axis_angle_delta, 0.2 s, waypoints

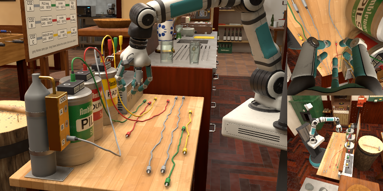R 416 446 262, 25 -7 -97, 78 -58 24, 49, tips 0 -33 146, 31 -10 147, 19 26 147, -19 26 147, -31 -10 146. Base. Camera -281 1355 547, 56 -79 -27, -82 -58 0

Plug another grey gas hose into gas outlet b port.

position: -3.4 1.4 -3.8; rotation: 0.38 0.59 -0.72 7.6; gripper: 5.0; thumb: 0.0 0.1 0.0; index: -0.1 0.0 0.0; middle: 0.0 0.0 0.0; ring: 0.0 0.1 0.0; little: 0.0 0.0 0.0
base: 0.0 0.0 0.0
